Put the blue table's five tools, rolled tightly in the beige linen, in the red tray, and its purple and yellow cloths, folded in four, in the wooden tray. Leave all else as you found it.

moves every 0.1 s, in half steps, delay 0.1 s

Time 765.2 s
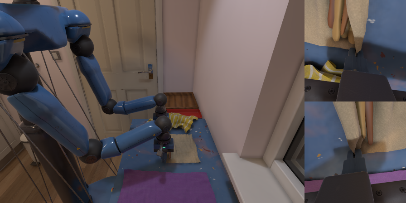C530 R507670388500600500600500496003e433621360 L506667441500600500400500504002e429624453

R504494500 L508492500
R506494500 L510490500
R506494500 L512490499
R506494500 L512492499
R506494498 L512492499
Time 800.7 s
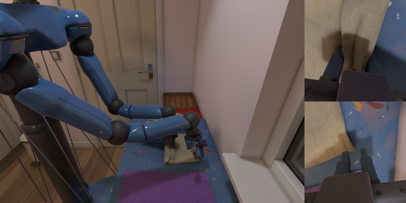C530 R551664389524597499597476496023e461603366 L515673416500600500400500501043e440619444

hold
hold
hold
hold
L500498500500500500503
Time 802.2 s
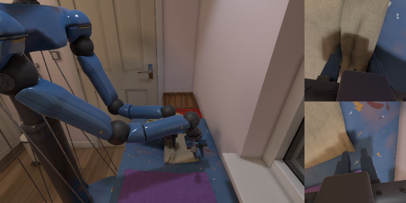C530 R551664389524597499597476496023e461603366 L515673416500600500400500502052e440619444

hold
L500498500500500500503
hold
L500500500500500500503
hold
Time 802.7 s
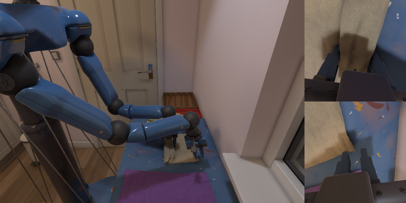C530 R551664389524597499597476496023e461603366 L515673416500600500400500502058e440619444

hold
hold
hold
hold
hold
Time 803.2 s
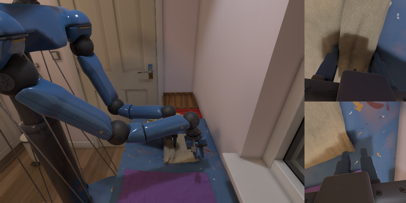C530 R551664389524597499597476496023e461603366 L515673416500600500400500502058e440619444

hold
L498498500500500500504
hold
L500498500500500500508
L500496500
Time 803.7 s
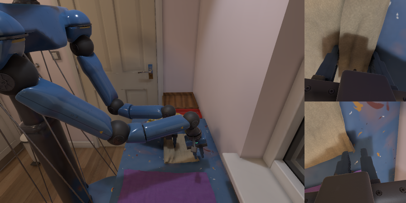C530 R551664389524597499597476496023e461603366 L515673416500600500400500502062e440619444

L500494500
L500490500
L500484500
L500478500
L500474500
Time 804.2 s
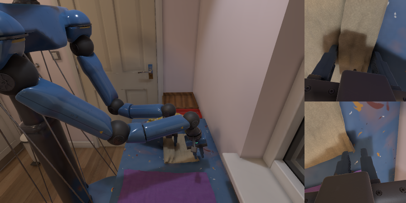C530 R551664389524597499597476496023e461603366 L515669416500600500400500501066e440619444

L500472500
L500472500
L500476500
L502480502500500498503
L503486512500502498500
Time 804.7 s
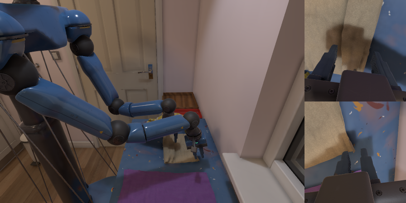C530 R551664389524597499597476496023e461603366 L515662417501600500400501502066e441619444

L503490526500502498500
L506492544500502496500
L508494556500502494504
L507496558500502494500
L504498556500502496500
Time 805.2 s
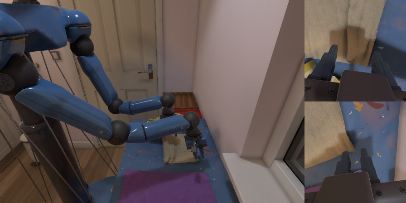C530 R551664389524597499597476496023e461603366 L517660430505600499400505504070e439620448

L504498548
L502500542
L500504540
L500506540
L500508538
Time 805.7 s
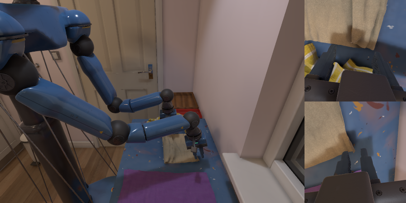C530 R551664389524597499597476496023e461603366 L518661441505600499400505504070e437621452

L497508534
L497504518
L500500504
hold
hold
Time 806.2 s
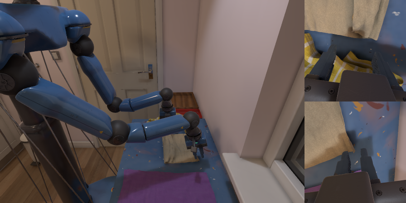C530 R551664389524597499597476496023e461603366 L517662446505600499400505504070e437622454

L498502502488500503504
L496506506474500503509
L496508508468502503500
L496508508468502505513
L496506508468500505500
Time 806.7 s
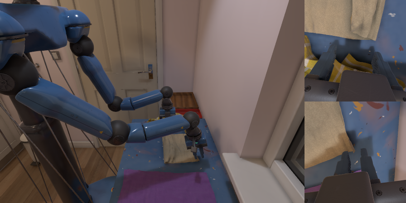C530 R551664389524597499597476496023e461603366 L517664447501597475400502504083e437621457

L496506506468500503505
L498506506470502503500
L498504506472500503500
L498502504482500503500
L498500502
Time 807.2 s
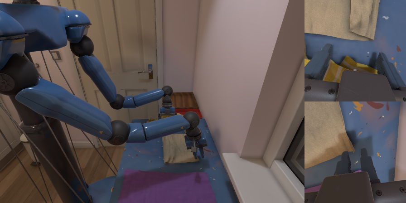C530 R551664389524597499597476496023e461603366 L516665449498588453400500504088e439621462

hold
hold
hold
hold
R498500502500498500500 L514486491512498495496
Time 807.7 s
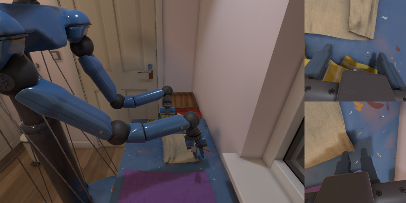C530 R551664389524597499597476496023e461603366 L516665449499589454400500504088e439621462

R496500506500496500500 L529474483522496491500
R496500506500496500500 L535472480526496491496
R496498506500496500500 L537476482528496491496
R496498506500494500500 L537482484528496491500
R496500506 L537490486526496491496
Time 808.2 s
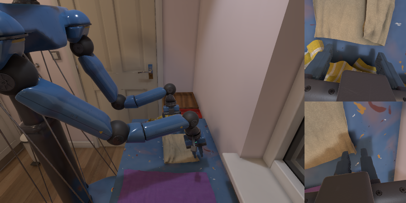C530 R551664390524597500597476500023e460604367 L525659444507597476400508502080e443619457

R496500506500496500500 L539496486520496491496
R498500506500496500500 L539502486514496491500
R498500504 L541504486512496491496
L541506486512496491500
L544510488510496492496
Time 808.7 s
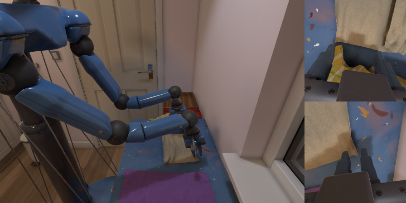C530 R550665392524597500597476502023e460604367 L538660440517598492401517499076e449616453

L544516490510496492500
L546520490512496491496
L542522490512496491500
L526512493506498494496
hold
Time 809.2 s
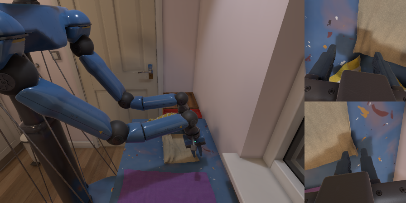C530 R550665391524597500597476502023e460604367 L548664437522597501403522498072e456612449

L500498502500500500496
L498500502500500500496
hold
L500500500500500500496
hold
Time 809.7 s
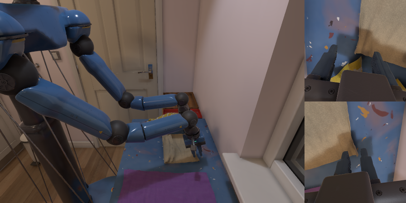C530 R550665391524597500597476502023e460604367 L548664438523597501403523498064e456612449

L500498500500500500496
hold
L498500500500500500496
L498500500500500500496
hold
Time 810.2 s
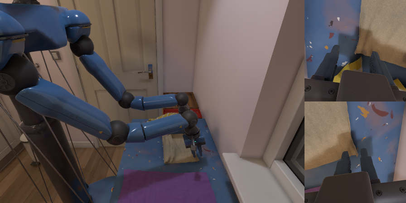C530 R550665391524597500597476502023e460604367 L548664438523597501403523498060e456612449

L500500500500500500496
hold
L500498500500500500496
hold
L500498500500500500496
hold
L498500500
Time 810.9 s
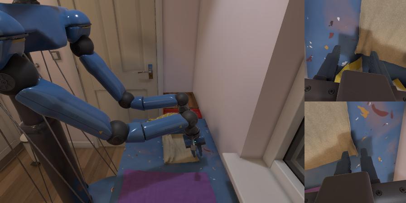C530 R550665391524597500597476502023e460604367 L548664438523597501403523498051e456612449

L498500500500500500496
hold
L500500500500500500496
hold
L500498500500500500496
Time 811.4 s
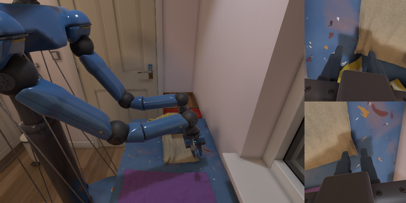C530 R550665391524597500597476502023e460604367 L548665438523597501403523498048e456612449

hold
L500500500500500500496
L500500500500500500496
R500502500 L500502500
R502510500500500504500 L502510498500500504496
R504516500500500508500 L504516498500498508500
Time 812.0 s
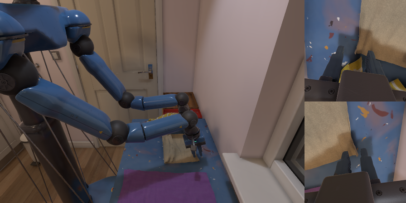C530 R550665391523597500597477502023e461603367 L548665438522598501402522498044e457612449

R504516500500500508500 L504516498500498510496
R504516502500498508500 L502516498498500510500
R500514502500498510500 L500514498498500508496
R498512500498500508500 L500512500500500506500
R498510500 L498512500500500504496
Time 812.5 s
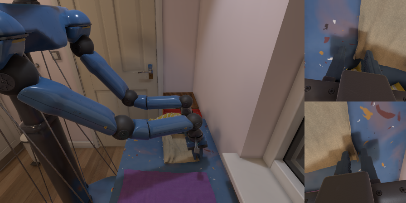C530 R551670392515599501599485503023e467596369 L549670437513599500401513497035e462608448

R498510500 L500510500
R500508500 L500508500500500500496
R500508500 L498508500
R500506500 L500508500500500500496
R500504500
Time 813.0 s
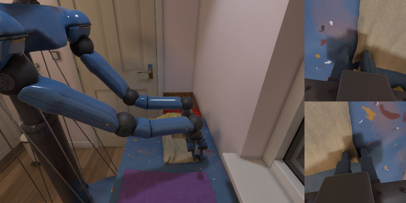C530 R551672392514599500599486503023e468595369 L549672437512599500401512497024e463607448

L500504500
hold
R500504500500500502496 L500504500500500500495
R498504500 L498506500
R498504500500500500496 L498504500500500500496
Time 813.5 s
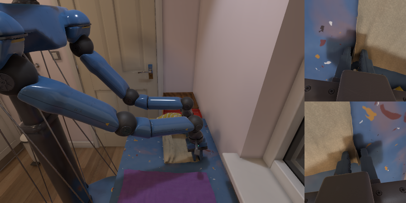C530 R551673392514599500599486503021e469594369 L549672437512599501401512497018e463607448

R498504500500500500496 L496504500
R496504500 L496504500500500500496
R494504500500500500496 L494504500
R492504500500500500496 L496504500500500500497
R492504498 L494504500
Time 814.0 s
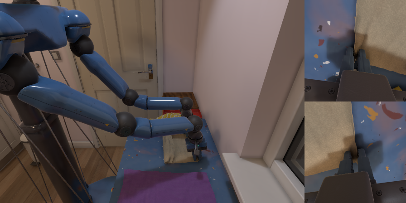C530 R550673392514599500599486503011e467596369 L548673437512599501401512497006e462608448

R494504498500500500497 L494504500500500500497
R496504500 L494504500
R496504500500500500497 L494504500
hold
R496504498 L496504500
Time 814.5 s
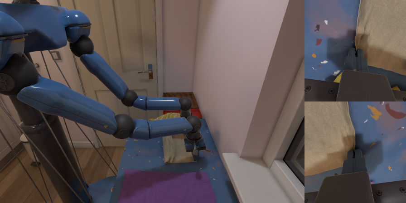C530 R549673392514599500599486503003e466598368 L547673437512599501401512497002e460609449

L498504500500500500505
hold
R498504498500500500505
L498504500
hold
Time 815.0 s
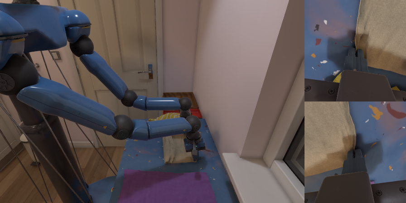C530 R548673392514599500599486503003e465599368 L546673437513599501401513497003e460609449

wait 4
R498500500 L498500500
R498496498 L496496500
R498490498 L496490500500500498500
R496484500 L498484500
R494482500 L496482500
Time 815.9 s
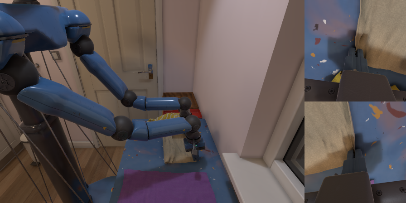C530 R548671391514599500599486503003e464600368 L546671437513599501401513497003e459610449

R494480500 L494480500500500498500
R494478500 L492478498
R492474500500500498500 L490474498500500498500
R488472499 L488472501500500496500
R484470499500500498500 L484470501
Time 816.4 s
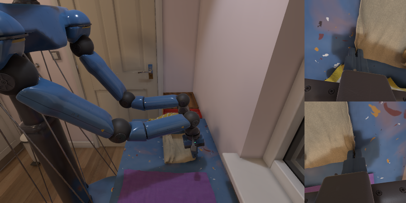C530 R546665391515599500599485503003e460603367 L544665437515599500401515497003e455612449

R482468499500500496500 L482468499500500498500
R480468499 L482468499500500496500
R478470499500500498500 L478470499
R476470499500500496500 L476470499500500498500
R472470499 L474470499500500498500
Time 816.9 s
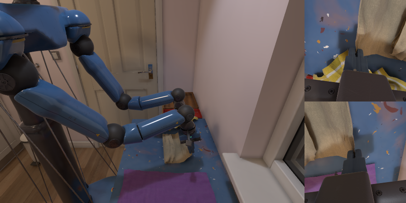C530 R540656391518598500598482503003e454609366 L539656437518598500402518497003e450616449

R472470499502500498500 L472470499502500498500
R472474499502500498500 L470474499502500498500
R472478499500500498500 L470478499500500496500
R474480501 L474480499
R474484501500500498500 L476484499500500498500
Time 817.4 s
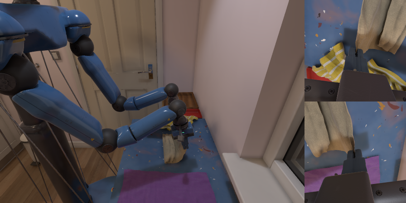C530 R533649391521598501598479503003e448613365 L530649437521598501402521497003e444619450

R476486499500500496500 L476486501
R474488497 L474488499500500498500
R476488499500500498500 L476488499
R478490499500500498500 L478488499500500498500
R480490499500500498500 L480490499
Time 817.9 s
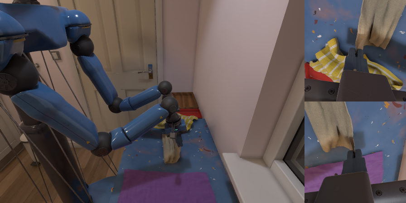C530 R526645391523597501597477503003e442616364 L524645437523597501403523497003e438621450

R482492501500500498500 L482492499500500498500
R484492501 L484492501
R486492499 L486492501
R488492499 L486492499
R488494501500500498500 L488492499500500498500
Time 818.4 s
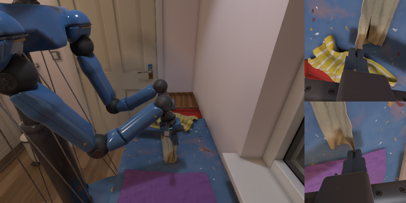C530 R521643391524597501597476503003e439618363 L519643436524597500403524497003e435622451

R488494501 L488494501
R488492501 L488492501
R488492501 L490494500
R490494500 L490494500
R492496498 L492494498500500498500
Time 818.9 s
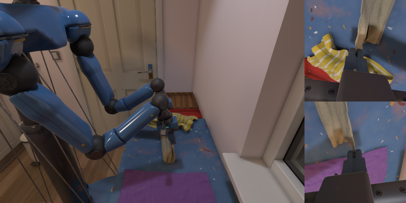C530 R518641391525597501597475503003e437619363 L516641436525597500403525497003e433623451

R492496498500500498500 L492496498
R494496500 L494496500
R496496500 L496496500
hold
hold
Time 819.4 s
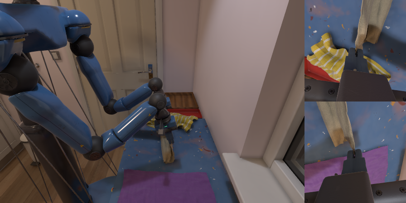C530 R516640391526597501597474503003e436619363 L514640436526597500403526497003e431623451

R500500500
hold
hold
hold
hold
